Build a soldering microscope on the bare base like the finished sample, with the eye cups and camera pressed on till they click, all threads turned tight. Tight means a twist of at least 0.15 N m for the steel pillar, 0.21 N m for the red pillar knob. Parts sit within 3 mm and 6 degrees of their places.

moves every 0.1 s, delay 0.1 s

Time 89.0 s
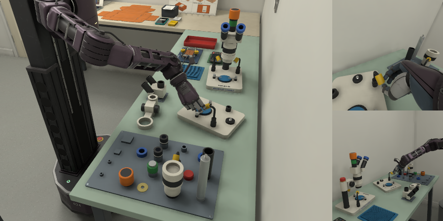C536 R532640446551584517524505403015t513529602i520557605m505555604r492534554l482533548e450577430

R504499513t500495501i500502501r500500501l500500501
R505500512r500500501
R506500511i500499500
R507500510
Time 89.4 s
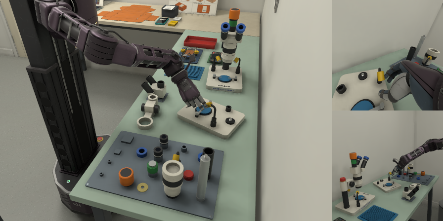C536 R534640450551584517524504403028t513520604i519562606m505559605r492534555l482533550e452577433

R508500509i501497500
R506499507i501497500
R503499504i501496499
hold
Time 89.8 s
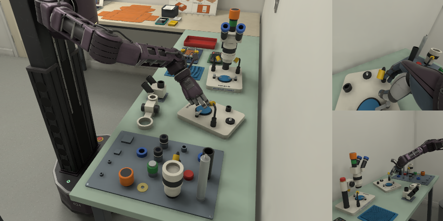C536 R536640453551584517524505403027t513520604i520561606m505559605r492534555l482533550e455578435

Ri500496499
Ri500496499
R500499502
Ri500496499
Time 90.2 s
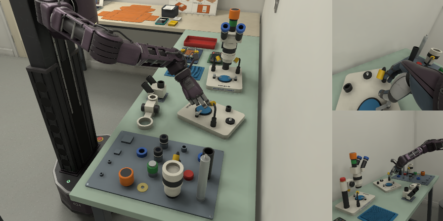C536 R537640453551584517524505403026t513520604i520559605m505559605r492534555l482533550e455578436

hold
hold
Ri501499500
Ri501500501
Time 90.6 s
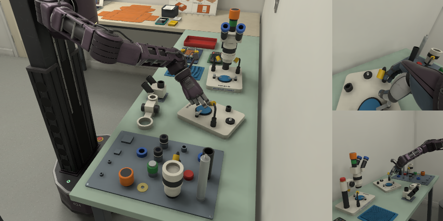C536 R537640453551584517524505403025t513520604i520556604m505559605r492534555l482533550e455578436

R500499501
Ri500501501
hold
Ri500502500
